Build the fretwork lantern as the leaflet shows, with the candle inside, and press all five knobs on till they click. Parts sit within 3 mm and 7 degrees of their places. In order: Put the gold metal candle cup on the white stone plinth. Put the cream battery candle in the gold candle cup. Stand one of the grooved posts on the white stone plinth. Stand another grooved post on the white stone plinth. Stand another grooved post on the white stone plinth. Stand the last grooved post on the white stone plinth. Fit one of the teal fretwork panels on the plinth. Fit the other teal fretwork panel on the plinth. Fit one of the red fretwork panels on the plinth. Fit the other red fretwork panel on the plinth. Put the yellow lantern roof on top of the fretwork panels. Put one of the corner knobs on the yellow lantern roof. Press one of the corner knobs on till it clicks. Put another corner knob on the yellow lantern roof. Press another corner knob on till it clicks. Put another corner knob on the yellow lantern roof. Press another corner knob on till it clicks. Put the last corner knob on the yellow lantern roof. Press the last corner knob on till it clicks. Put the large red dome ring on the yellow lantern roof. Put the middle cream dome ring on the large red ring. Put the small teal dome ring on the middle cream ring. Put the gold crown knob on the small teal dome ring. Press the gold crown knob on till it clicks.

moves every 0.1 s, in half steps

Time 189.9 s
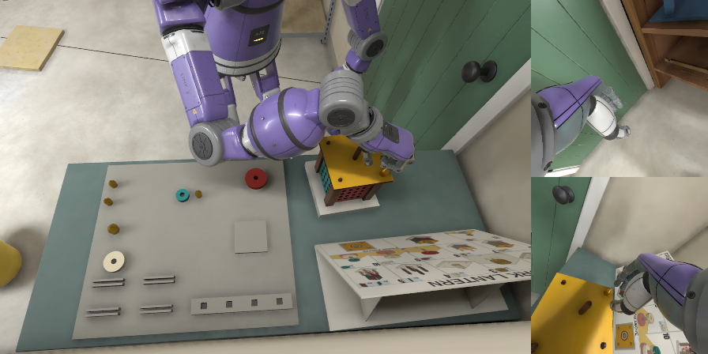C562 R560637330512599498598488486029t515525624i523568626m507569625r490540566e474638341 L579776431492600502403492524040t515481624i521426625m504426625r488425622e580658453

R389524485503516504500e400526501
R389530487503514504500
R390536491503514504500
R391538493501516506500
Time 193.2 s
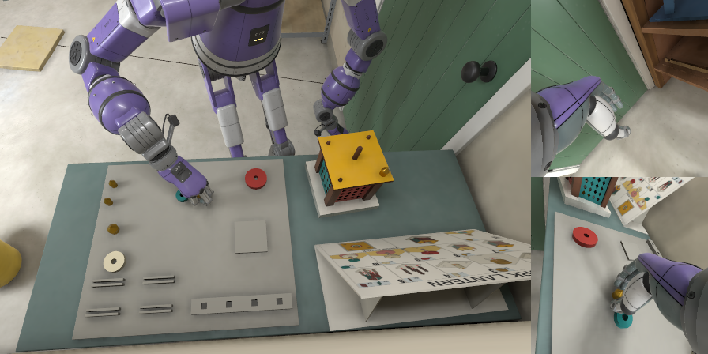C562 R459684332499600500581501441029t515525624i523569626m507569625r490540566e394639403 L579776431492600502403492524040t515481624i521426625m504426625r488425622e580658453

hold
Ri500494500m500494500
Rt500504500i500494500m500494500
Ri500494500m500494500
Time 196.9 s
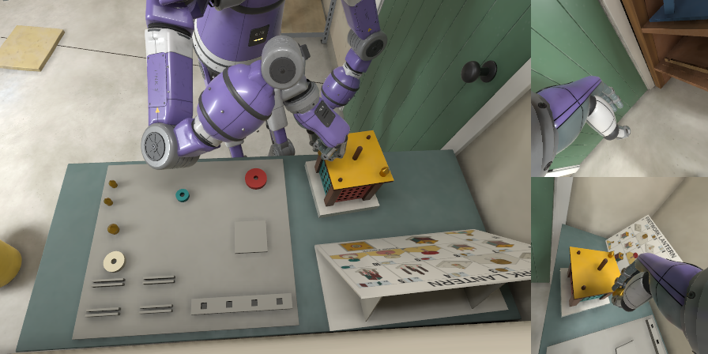C562 R535636339501600498587498451007t515534624i524556625m506556625r490543556e453636337 L579776431492600502403492524040t515481624i521426625m504426625r488425622e580658453

R602464543e596442471
R602472552499496496500t500509497i498494498e602460490
R598486556499494496500e596466502
R586510557e571462498
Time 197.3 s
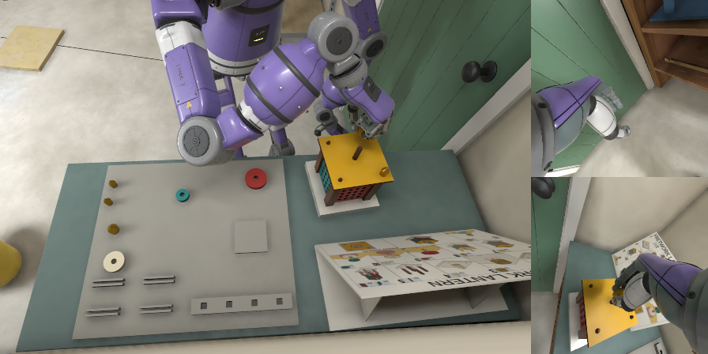C562 R556632350502600497589497454007t515534623i523556625m506556625r490543556e474626333 L578777431492600502403492524040t515481624i521426625m504426625r488425622e580658453

R571536549500496498500e540458494
R545554534502496498500e513478495
R522556518e498504500
R505544507
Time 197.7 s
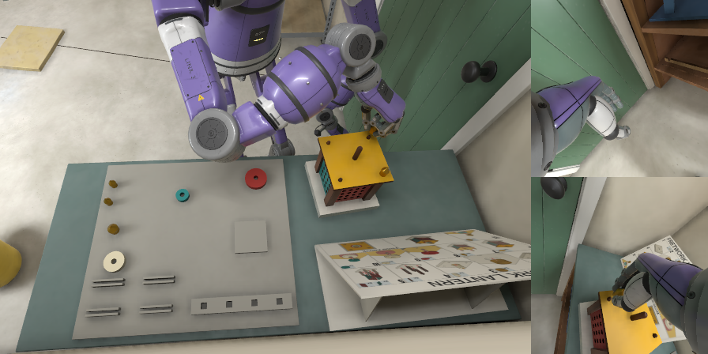C562 R564642356502600497590497456007t515534623i523556625m506556625r490543556e480621333 L578777431492600502403492524040t515481624i521426625m504426625r488425622e580658453

R500520502
hold
hold
hold
R498502500498500498500
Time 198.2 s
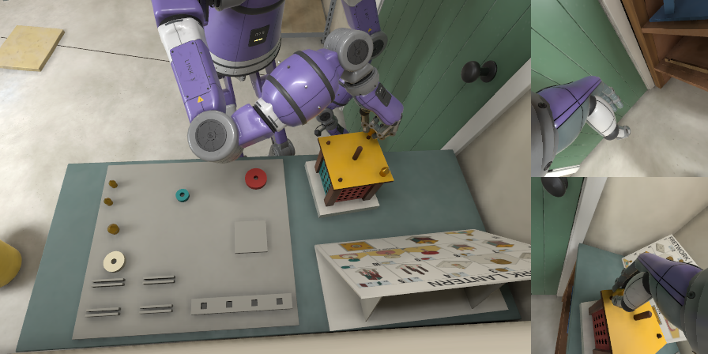C562 R565644356503600498590496456007t515534623i523556625m506556625r490543556e479622333 L579776431492600502403492524040t515481624i521426625m504426625r488425622e580658453

R498506500497500496500
R498508502497500496500
R498508500
R500506500
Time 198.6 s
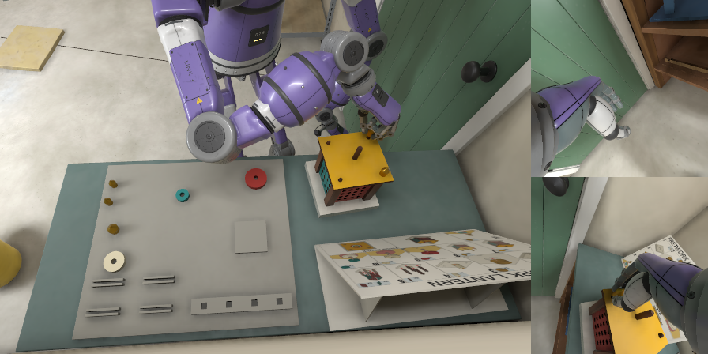C562 R564645356505600496590494456007t515534623i523556625m506556625r490543556e478624333 L579777431492600502403492524040t515481624i521426625m504426625r488425622e580658453

R500506500
R500506500
R500506500
R500506500
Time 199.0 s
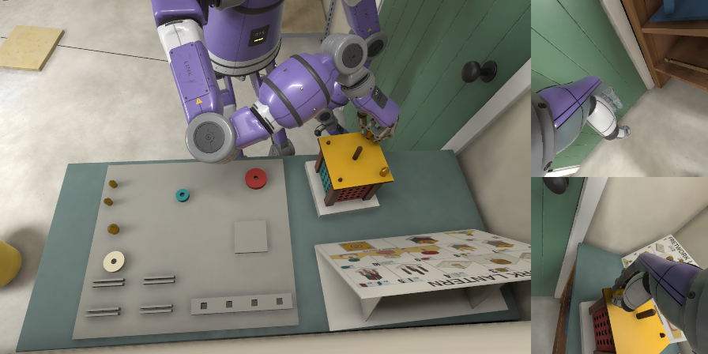C562 R564646356505600496590494456007t515534623i523556625m506556625r490543556e478624334 L579777431492600502403492524040t515481624i521426625m504426625r488425622e580658453

R500508500
R500510500
hold
hold
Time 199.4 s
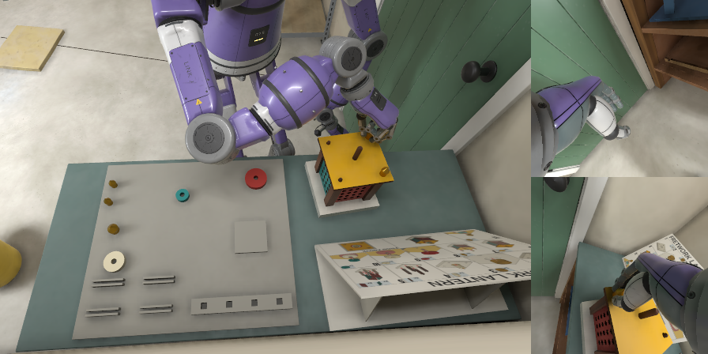C562 R564648356505600496590494456007t514534623i523556625m506556625r490543556e477625334 L579776431492600502403492524040t515481624i521426625m504426625r488425622e580658453

R500500500
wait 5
Rt500506499i499497499m500496498
Rt500501500i500499500m500499500
Rt500499500i500501500m500501500
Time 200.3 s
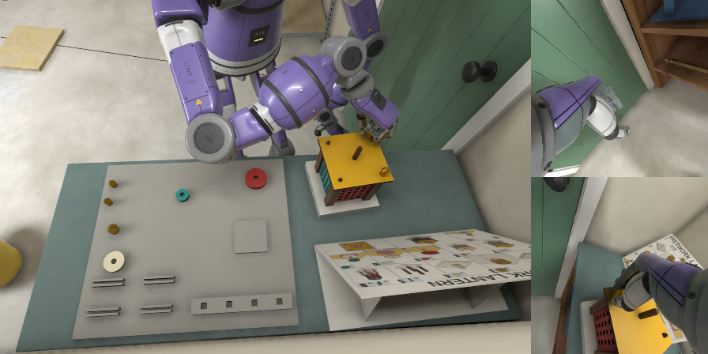C562 R564648356505600496590494456008t514534624i523556625m506556625r490543556e477625334 L579776431492600502403492524040t515481624i521426625m504426625r488425622e580658453

Rt500499500i500501500m500502500
Rt500498500i500502500m500502500
Rt500497500i500502500m500503500
Rt500492500i500510500m500510500r500499502
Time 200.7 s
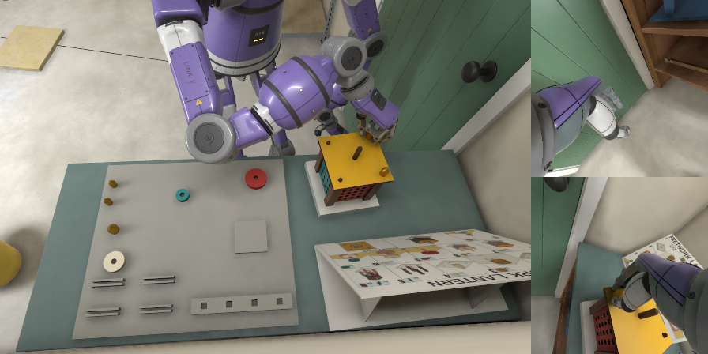C562 R564648356505600496590494456012t514532624i524558626m506559626r490543556e477625334 L579777431492600502403492524040t515481624i521426625m504426625r488425622e580658453

Rt501490501m500508500r500498506
Rt501490501i500506500r500497507
Rt501492501r500498506
R500500500t500493501r500500504
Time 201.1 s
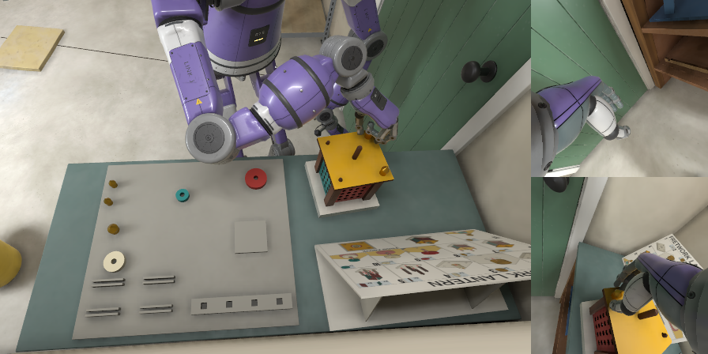C562 R564647356505600496590494456028t515524624i524567626m506567626r490540563e477625334 L579777431492600502403492524040t515481624i521426625m504426625r488425622e580658453

R498494500499500496500r500500503
R496486501497500493500
R496480501496500491500t500502500
R498482500498500492500t500506500
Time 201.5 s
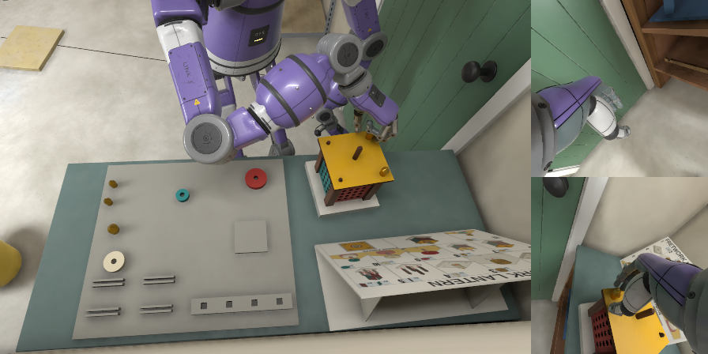C562 R564645356509599494589489456033t515520625i524567626m506567626r490540566e476625333 L578776431492600502403492524040t515481624i521426625m504426625r488425622e580658453

Rt500506500
R500498498500500498500t500504500
hold
hold
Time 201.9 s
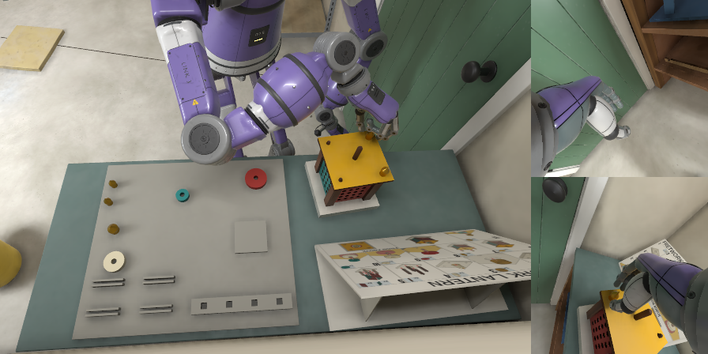C562 R564644356511599494589487456027t515526625i524567626m506567626r490540566e475625333 L579776431492600502403492524040t515481624i521426625m504426625r488425622e580658453

Rt500505500i500496500m500495500
Rt500506500i500494500m500494500
Rt500506500i500494500m500494500
Rt500506500i500494500m500494500
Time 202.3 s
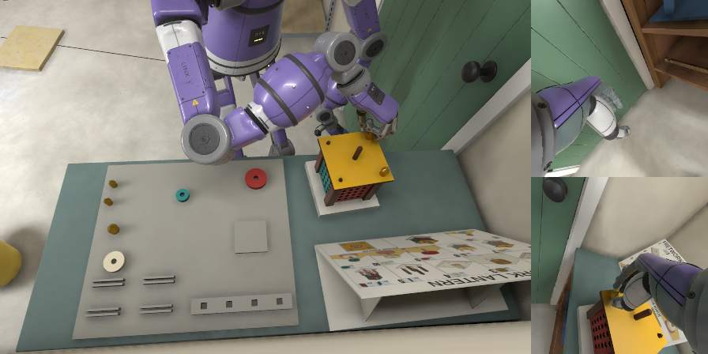C562 R564644356511599494589487456014t515532625i524561626m506561626r490540566e475625333 L579776431492600502403492524040t515481624i521426625m504426625r488425622e580658453

Rt500506500i500494500m500494500
Rt500506500i500494500m500494500
Rt500501499i500497499m500494499
R500500500t500506498i499497499m500497498
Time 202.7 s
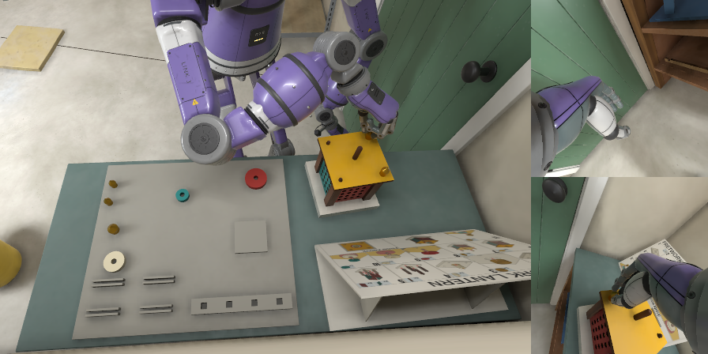C562 R564644356511599494589487456007t515534625i524556626m506556626r490540566e475625333 L579776431492600502403492524040t515481624i521426625m504426625r488425622e580658453

Rt501510496i499497498m500496497r500501498
Rt501511497m500497498r500500497
Ri500497499m499496498r500500497
R500506500t500506499m499495498r500500497
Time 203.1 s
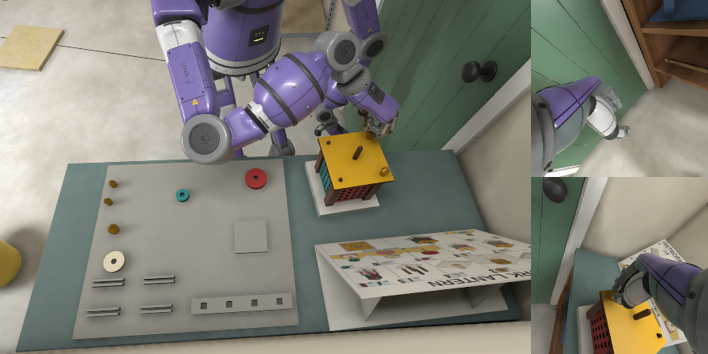C562 R564643356511599494589487456002t515539624i524555625m506556625r490540563e475625333 L579776431492600502403492524040t515481624i521426625m504426625r488425622e580658453

R500508500500498500500t500504499i499497499
R500510500r500501499
R500514500i499497499
R500516500502500502500
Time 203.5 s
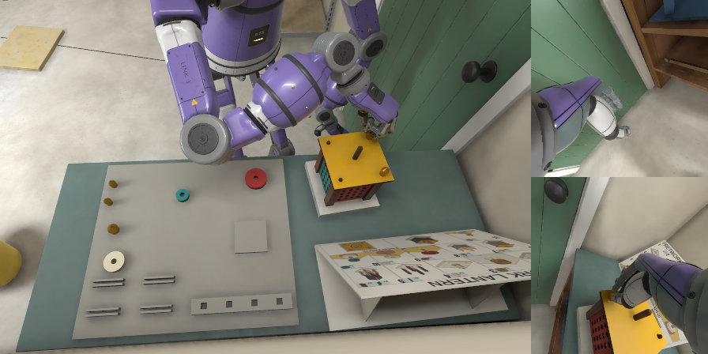C562 R564644356512599494589487457002t515539624i523555625m506555625r490541561e475625333 L578776431492600502403492524040t515481624i521426625m504426625r488425622e580658453

R500518500
R500522500
R500522500
Rt500506498m500497498
R500522500
hold
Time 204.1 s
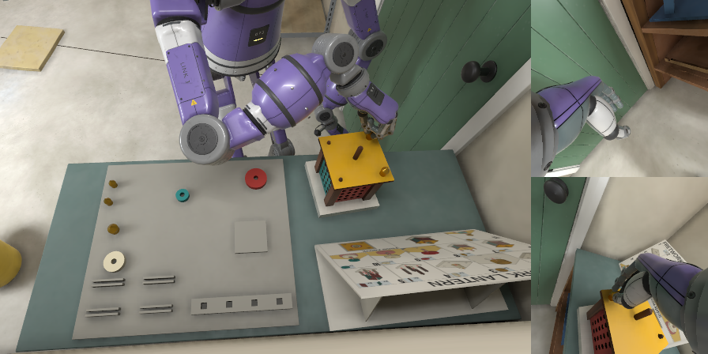C562 R564644356512599494589486457002t515539623i524556625m506556625r490541561e475625333 L578776431492600502403492524040t515481624i521426625m504426625r488425622e580658453

hold
R500506500t500503499i500498499m500498499
R500492500t500501500i500499500m500499500
R502480500t500499500i500501500m500501500
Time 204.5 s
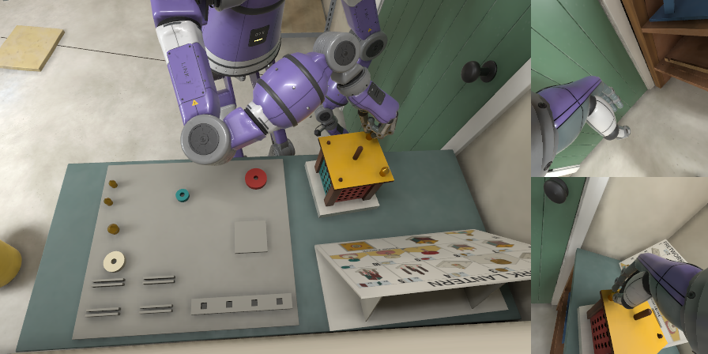C562 R564643356511599495589488457001t515539623i524555625m506555625r490541561e475625333 L578777431492600502403492524040t515481624i521426625m504426625r488425622e580658453

R500472500t500498500i500502500m500502500
R498478500t500495500i500505500m500505500r500500501
Rt500489500i500510500m500510500r500499503
Rt500490501r500499503
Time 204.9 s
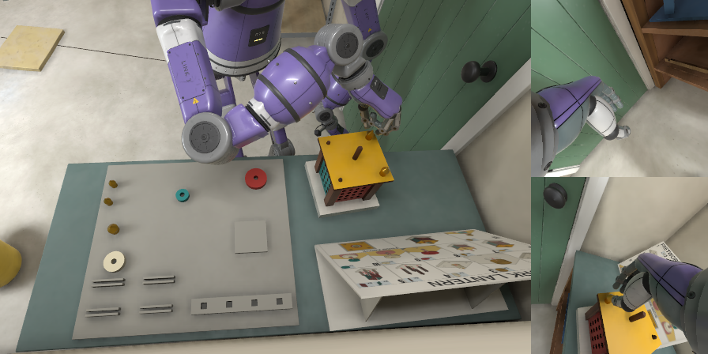C562 R564639356511599495589488457017t515532623i524563625m506563625r490541563e476623333 L579776431492600502403492524040t515481624i521426625m504426625r488425622e580658453

Ri500506501m501506501r500499503
Rt500497501r500500502
Ri500501500e507530517
R502500502t500499500e516562540
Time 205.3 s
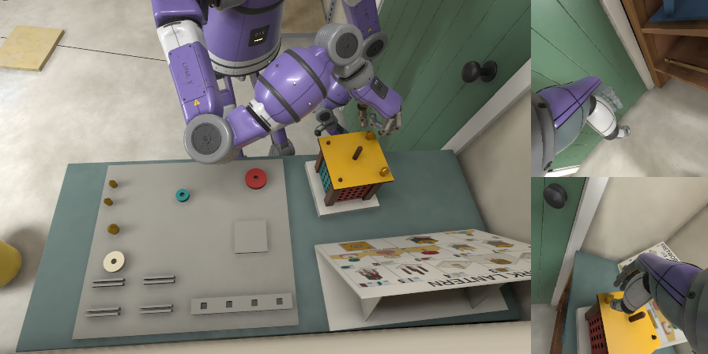C562 R564639356511599495589488457025t515527624i524567625m507567626r490540566e477625334 L578777431492600502403492524040t515481624i521426625m504426625r488425622e580658453

Re521580557
R500500500e524574563
Re525568566
Re528562572
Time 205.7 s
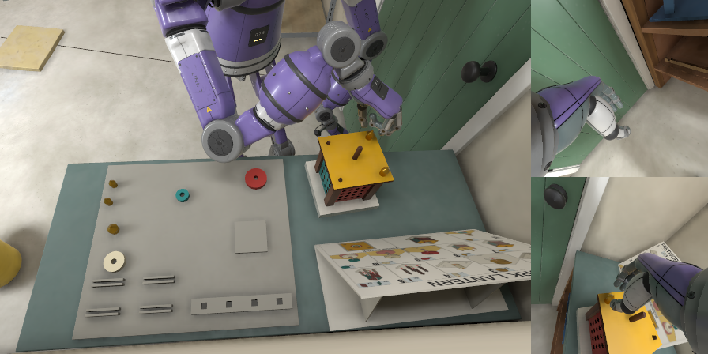C562 R564639356511599495589488457026t515526624i524567625m507567626r490540566e482640346 L579776431492600502403492524040t515481624i521426625m504426625r488425622e580658453

Re531556577
Re530544572
hold
hold
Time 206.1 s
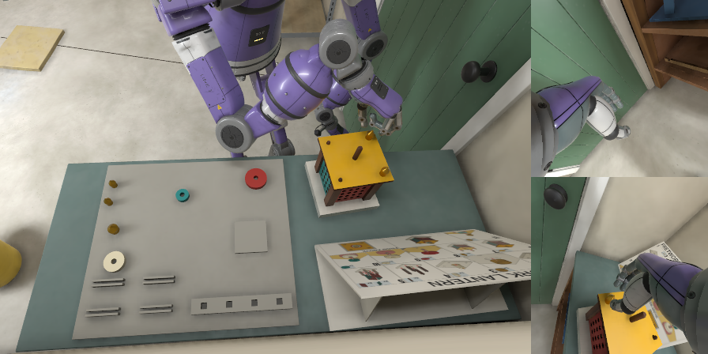C562 R564639356511599495589488457026t515526624i524567625m507567626r490540566e487649359 L579776431492600502403492524040t515481624i521426625m504426625r488425622e580658453

Re501502506
hold
hold
R487486484500502500500t500498500i500502500m500502500e490484469
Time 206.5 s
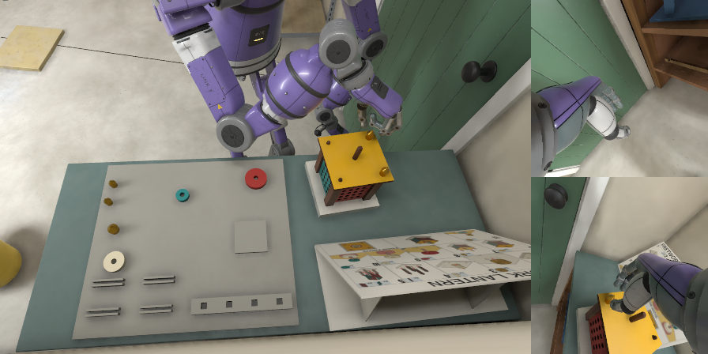C562 R564639356511599495589488457026t515526624i524567625m507567626r490540566e487649360 L579777431492600502403492524040t515481624i521426625m504426625r488425622e580658453

R469472467500504500500e474468438
R445468447500506500500t500499500e446458419
R426474435500508502500e419454416
R416482433502508502500e397452422
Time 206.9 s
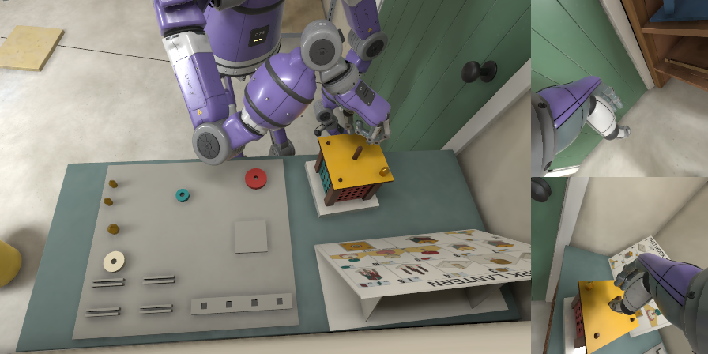C562 R552633345510599494587488453029t515525624i524569625m507569626r490540566e477642345 L579776431492600502403492524040t515481624i521426625m504426625r488425622e580658453

R407490432502510502500e389462440
R404496437502510502500e392480468
R403500441503510504500
R400504446503510504500
